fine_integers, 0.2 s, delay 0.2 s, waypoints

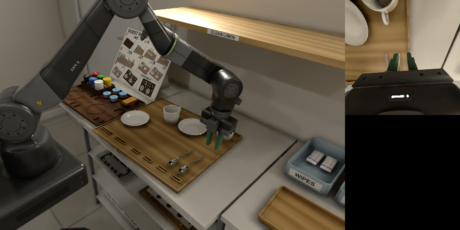R 506 -376 929, -1 6 -100, -2 -100 -6, 24. Base. Camera -119 -700 1459, 66 54 -52, 65 -76 4
50631,-37644,92921,-30768,336,131,2400,0,0,0

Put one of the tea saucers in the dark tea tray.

50912,-39640,90802,-31373,477,-44,2400,3,23,2
